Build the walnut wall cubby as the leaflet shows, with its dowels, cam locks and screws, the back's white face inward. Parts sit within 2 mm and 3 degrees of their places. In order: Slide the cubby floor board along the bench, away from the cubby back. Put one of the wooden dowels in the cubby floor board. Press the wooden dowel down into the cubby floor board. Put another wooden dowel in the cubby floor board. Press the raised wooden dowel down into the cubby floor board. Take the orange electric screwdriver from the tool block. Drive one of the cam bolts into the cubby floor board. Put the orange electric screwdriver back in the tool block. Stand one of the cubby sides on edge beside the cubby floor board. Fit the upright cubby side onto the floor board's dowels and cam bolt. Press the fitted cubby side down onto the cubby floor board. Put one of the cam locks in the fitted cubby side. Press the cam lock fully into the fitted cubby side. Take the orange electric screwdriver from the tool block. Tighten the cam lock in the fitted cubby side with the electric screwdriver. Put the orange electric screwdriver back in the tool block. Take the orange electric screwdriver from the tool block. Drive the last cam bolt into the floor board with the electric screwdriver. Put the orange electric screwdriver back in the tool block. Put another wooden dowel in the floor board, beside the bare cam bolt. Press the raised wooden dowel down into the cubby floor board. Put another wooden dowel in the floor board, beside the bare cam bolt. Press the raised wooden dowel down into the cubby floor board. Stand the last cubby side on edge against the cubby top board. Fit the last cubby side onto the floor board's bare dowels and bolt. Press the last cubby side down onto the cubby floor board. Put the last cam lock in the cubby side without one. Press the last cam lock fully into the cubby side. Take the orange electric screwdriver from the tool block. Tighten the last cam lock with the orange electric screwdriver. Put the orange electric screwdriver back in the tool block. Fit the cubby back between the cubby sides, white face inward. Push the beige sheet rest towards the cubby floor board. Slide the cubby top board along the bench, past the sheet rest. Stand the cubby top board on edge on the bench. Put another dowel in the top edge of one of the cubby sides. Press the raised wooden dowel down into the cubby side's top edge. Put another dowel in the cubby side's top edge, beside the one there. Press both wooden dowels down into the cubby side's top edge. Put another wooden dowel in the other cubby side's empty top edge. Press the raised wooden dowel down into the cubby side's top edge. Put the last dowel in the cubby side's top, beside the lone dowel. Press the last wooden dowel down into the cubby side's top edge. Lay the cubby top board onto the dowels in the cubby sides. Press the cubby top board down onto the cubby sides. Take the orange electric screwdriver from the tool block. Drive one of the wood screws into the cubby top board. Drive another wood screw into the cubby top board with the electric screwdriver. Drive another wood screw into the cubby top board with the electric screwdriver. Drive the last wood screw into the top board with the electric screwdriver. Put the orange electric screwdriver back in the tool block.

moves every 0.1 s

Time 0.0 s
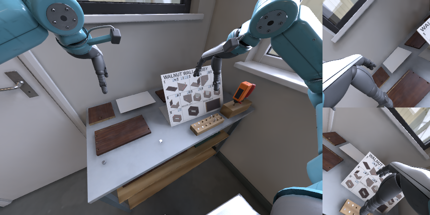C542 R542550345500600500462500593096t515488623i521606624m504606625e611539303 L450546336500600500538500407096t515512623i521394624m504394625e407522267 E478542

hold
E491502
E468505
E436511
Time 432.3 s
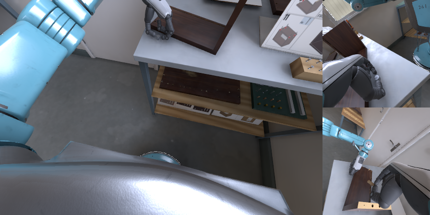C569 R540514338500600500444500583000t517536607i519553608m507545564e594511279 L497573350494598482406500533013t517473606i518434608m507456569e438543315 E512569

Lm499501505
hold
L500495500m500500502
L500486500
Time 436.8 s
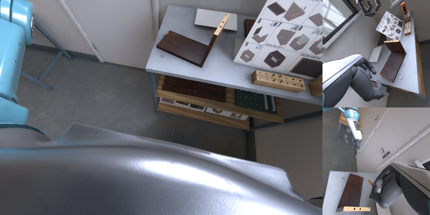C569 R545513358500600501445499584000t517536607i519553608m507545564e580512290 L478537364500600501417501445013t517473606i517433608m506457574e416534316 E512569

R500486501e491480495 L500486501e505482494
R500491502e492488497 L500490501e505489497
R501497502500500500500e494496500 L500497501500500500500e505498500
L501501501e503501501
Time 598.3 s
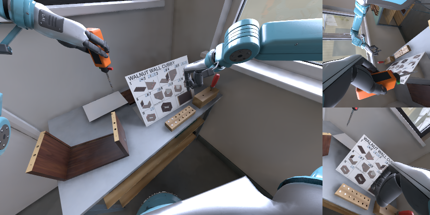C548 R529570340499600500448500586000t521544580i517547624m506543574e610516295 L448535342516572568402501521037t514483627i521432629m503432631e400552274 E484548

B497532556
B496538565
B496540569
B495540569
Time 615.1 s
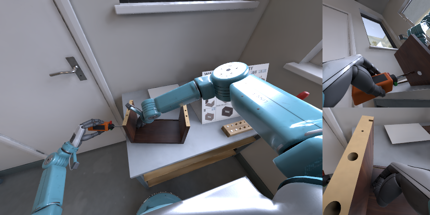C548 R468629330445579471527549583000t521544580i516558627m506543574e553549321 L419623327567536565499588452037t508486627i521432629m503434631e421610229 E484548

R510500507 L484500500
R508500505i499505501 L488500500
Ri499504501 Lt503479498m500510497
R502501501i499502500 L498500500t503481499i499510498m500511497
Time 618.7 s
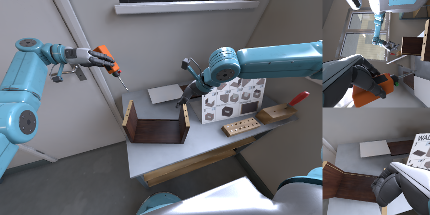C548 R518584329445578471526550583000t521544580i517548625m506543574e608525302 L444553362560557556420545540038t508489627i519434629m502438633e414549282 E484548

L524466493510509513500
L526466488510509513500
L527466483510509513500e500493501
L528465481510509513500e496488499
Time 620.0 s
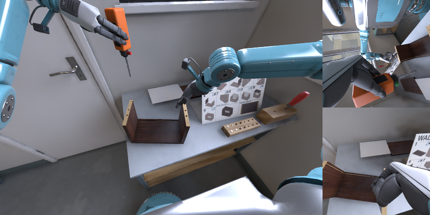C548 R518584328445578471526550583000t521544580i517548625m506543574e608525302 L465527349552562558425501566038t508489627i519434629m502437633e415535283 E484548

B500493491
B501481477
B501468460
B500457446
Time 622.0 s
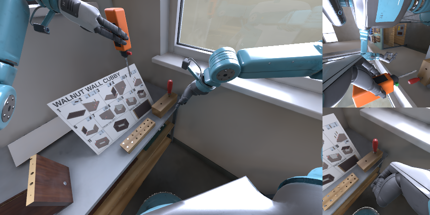C548 R518584328445578471526550583000t521544580i517548625m506543574e608525302 L465527349552562558425501566038t508489627i519434629m502437633e415535282 E484548

B516463449
B511473463
B506485479
hold
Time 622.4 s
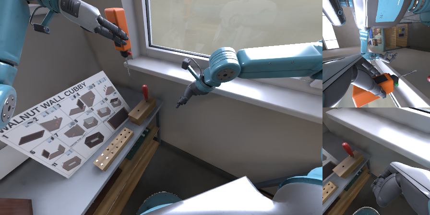C548 R518584328444578470526550583000t521544580i517548625m506543574e608525301 L465527349552563558425501566038t508489627i519434629m502437633e415534283 E484548

hold
hold
hold
hold
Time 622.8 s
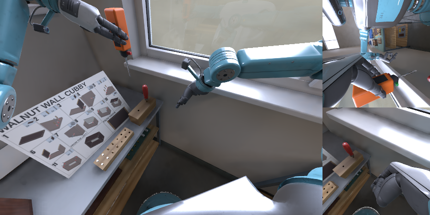C548 R518584328445578471526550583000t521544580i517548625m506543574e608525302 L465527349552562558425501566038t508489627i519434629m502437633e415535283 E484548

hold
hold
hold
hold
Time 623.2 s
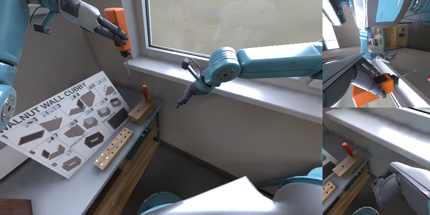C548 R518584328445578471526550583000t521544580i517548625m506543574e608525302 L465527349552562558425501566038t508489627i519434629m502437633e415535283 E484548

L500509500
L500520499
L500534500
L500542500
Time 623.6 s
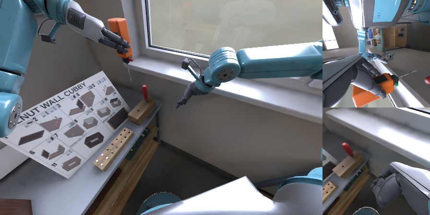C548 R518584329445578471526550583000t521544580i517548625m506543574e608525302 L466535349552562559425501566038t508489627i519434629m502437633e413541282 E484548

L500549499
L500551499
L500552499
L500551499e494530489
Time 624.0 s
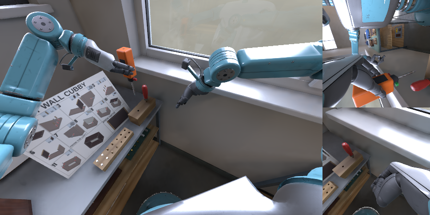C548 R518584328445578471526550583000t521544580i517548625m506543574e608525302 L466554349552562559425501566038t508489627i519434629m502437633e411557279 E484548

L500549499
L500544499500500501500
L500535500
L500526500
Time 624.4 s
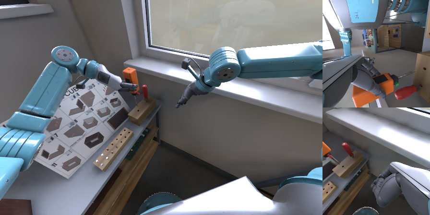C548 R518584328445578471526550583000t521544580i517548625m506543574e608525302 L466575348552563559425500566038t508489627i519434629m502437633e410567275 E484548

L500517499
L500510499
L500504500
hold
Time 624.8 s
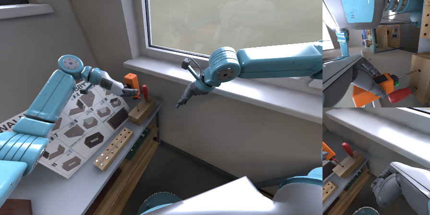C548 R518584328445578471526550583000t521544580i517548625m506543574e608525302 L466581348552563559425500566038t508489627i519434629m502437633e410569274 E484548

hold
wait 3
L499501499502500500500
L498504498503501500500
L498507498
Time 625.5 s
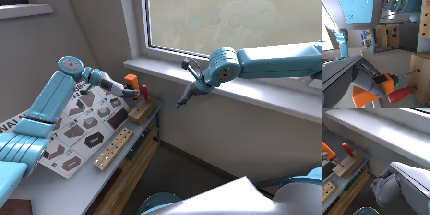C548 R518584328445578471526550583000t521544580i517548625m506543574e608525302 L465582348552562559425499566038t508489627i519434629m502437633e410570273 E484548

L499509499
L500513500501500501500
L500517500
L500520499
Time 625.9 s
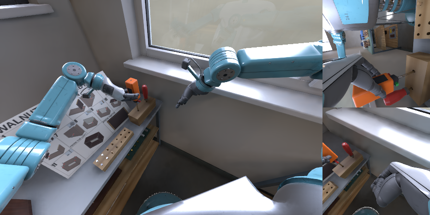C548 R518584328445578471526550583000t521544580i517548625m506543574e608525302 L465587348551561560425498567038t508489627i519434629m502437633e410573272 E484548

L500522499
L500521500
L500518500
L500513500
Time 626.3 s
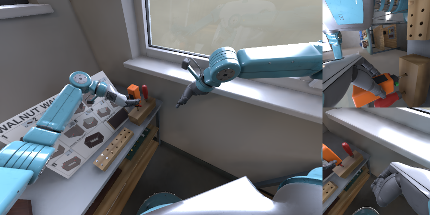C548 R518584328445578471526550583000t521544580i517548625m506543574e608525302 L465596348552561560425498567038t508489627i519434629m502437633e411576270 E484548

L500509500
hold
L500501499
hold
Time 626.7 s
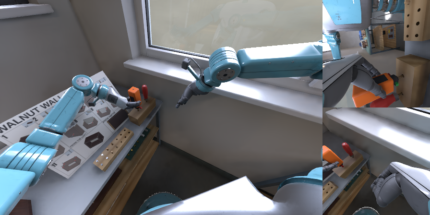C548 R518584328445578471526550583000t521544580i517548625m506543574e608525302 L465599348551561560425498567038t508489627i519434629m502437633e412577270 E484548

hold
Lt500486501i500507499m501508498
Lt500495500i500502499m500503499
Lt500501500i500499500m500499500
Lt500501500
Lt499501500i499497500m500498500
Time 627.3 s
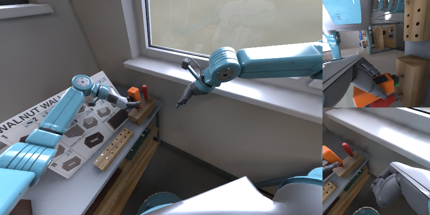C548 R518584328445578471526550583000t521544580i517548625m506543574e608525302 L465599348552561560425498567042t509492627i519434629m502436633e412577270 E484548

Lt499501500i499496500m500497500
Lt500504499i499493498m501495498
Lt503512498i501488496m502494495
Lt505516497i502489496m502493494
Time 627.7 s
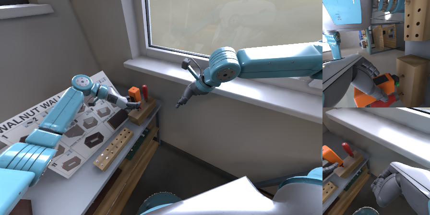C548 R518584328445578471526550583000t521544580i517548625m506543574e608525302 L465599348552561560425497567056t510500626i519427626m503431629e412577270 E484548

L500501500t505514497i502490498m501489496
Li502490500m500488497
Lt502504499m500487498
Lt501503499
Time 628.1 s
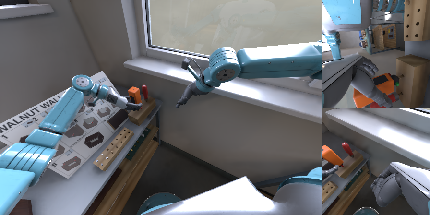C548 R518584328445578471526550583000t521544580i517548625m506543574e608525302 L465599348551561560425497566080t515511623i521415625m504417625e412577270 E484548

Lt501501500
Lt500499501m500499500
Lt500497501
Lt500496501
Lt500495501
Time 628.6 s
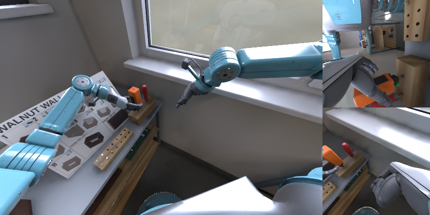C548 R518584328445578471526550583000t521544580i517548625m506543574e608525302 L465599348551561560425497567078t515507624i521415625m504414625e412577270 E484548

Lt500495500
Lt500496500
Lt500496500
Lt500496500
Lt500496500
Lt500496500
Lt500496500
Lt500495500
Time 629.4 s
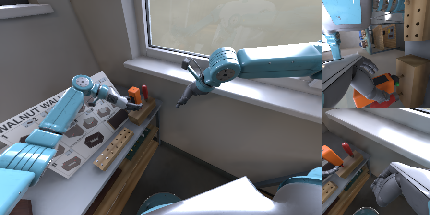C548 R518584328445578471526550583000t521544580i517548625m506543574e608525302 L465599348551561560425497567068t515497624i521415625m504414625e412577270 E484548

Lt500495500
Lt500495500
hold
hold
L496495496
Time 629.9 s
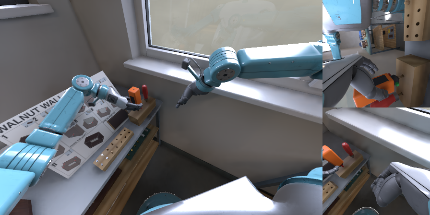C548 R518584328445578471526550583000t521544580i517548625m506543574e608525302 L465599348551561560425497567062t515492624i521415625m504414625e412577270 E484548

L490489489
L484480483500499499500e478499487
L481472479499498499500
L487467485498493498500
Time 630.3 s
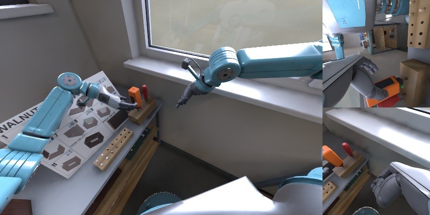C548 R518584328445578471526550583000t521544580i517548625m506543574e608525302 L459591342551561561424498565062t515492624i521415625m504414625e404577265 E484548

L498465496497486496500
L505464504497482494500
L507465507497482494500
L506467507497482494500
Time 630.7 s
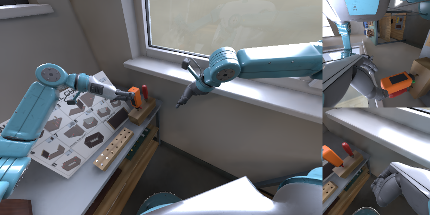C548 R518584328445578471526550583000t521544580i517548625m506543574e608525302 L459576342540561569411506546062t515492624i521415625m504414625e400576263 E484548

L507469507497482494500
L507475507497481494500
L507482507497481495500
L507489507497482495500
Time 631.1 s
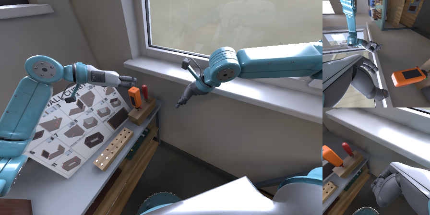C548 R518584328445578471526550583000t521544580i517548625m506543574e608525302 L462566345525562575403515520062t515492624i521415625m504414625e399574263 E484548

L508493508497482494500
L508496508497481494500
L507498507497481494500
L507498507497482494500
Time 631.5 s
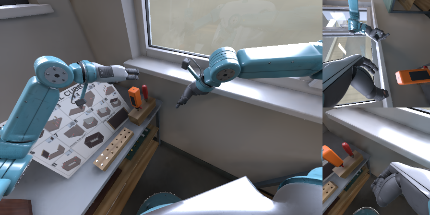C548 R518584328445578471526550583000t521544580i517548625m506543574e608525302 L464563349509564577403523492062t515492624i521415625m504414625e401575264 E484548

L507498508496482494500
L507498508496481495500
L507498508497481495500
L507497508497481495500
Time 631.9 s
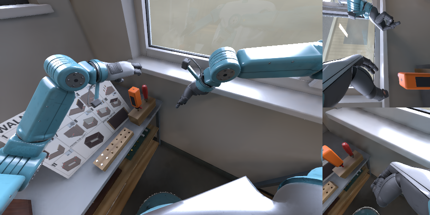C548 R518584328445578471526550583000t521544580i517548625m506543574e608525302 L466563352494568573411530466062t515492624i521415625m504414625e408577268 E484548

L507497508497481495500
L508497509497482495500e519497512
L507498509497482495500e512488513
L506498509497481495500e509483514
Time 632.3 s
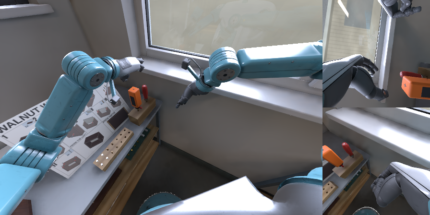C548 R518584328445578471526550583000t521544580i517548625m506543574e608525302 L469562356480572566426533442062t515492624i521415625m504414625e415576273 E484548

L506497508497481495500e515487514
L507497509497481494500e523492513
L507497509497482494500
L507497509497482495500
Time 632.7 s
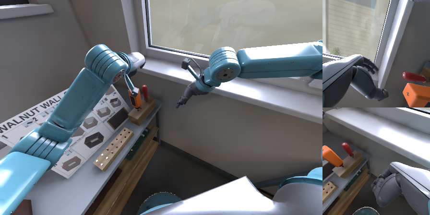C548 R518584328445578471526550583000t521544580i517548625m506543574e608525302 L471561359470577556448536423062t515492624i521415625m504414625e424571278 E484548

L506498508497483496500e524488511
L505498507497486496500e516485510
L504498505498490497500e509487507
L502499503499494499500e505492504
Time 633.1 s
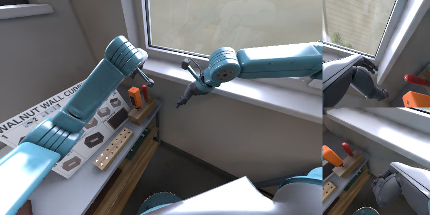C548 R518584328445578471526550583000t521544580i517548625m506543574e608525302 L473560362464581546467535412062t515492624i521415625m504414625e431566282 E484548

hold
L500500500
hold
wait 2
B499501500
